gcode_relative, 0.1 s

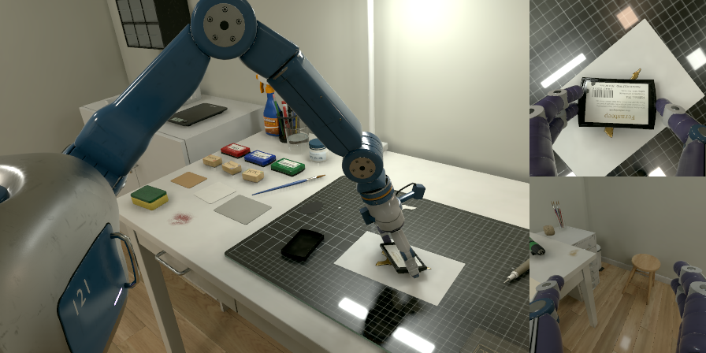R 595 -407 189, 91 -32 -27, -30 -95 10, 126, tips 0 -75 146, 12 74 147, -12 74 147. L 619 299 34, 32 4 -95, 12 -99 0, 88, tips 0 54 145, 12 -48 146, -12 -54 146. Camera 421 -389 579, -7 89 -45, 99 1 -12

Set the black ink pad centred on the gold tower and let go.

T2 G91 G1 X0.0 Y0.0 Z0.0 A0.0 B0.0 C0.0 S72.9
